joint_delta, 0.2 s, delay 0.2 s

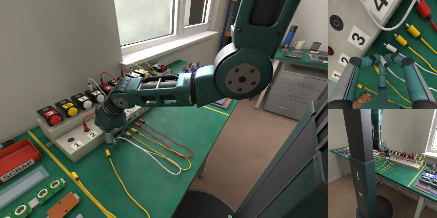R joints -20 -6 83 -16 -33 -158, 403 100 26, 10 2 -99, -98 -15 -10, 11, tips 0 -14 151, 12 7 152, -12 7 152. Torso joints 830. Base. Camera 32 304 442, 48 -66 -58, -80 -60 2

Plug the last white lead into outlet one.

R509528499548422451489t500501499i498498498m502498498 B500500500
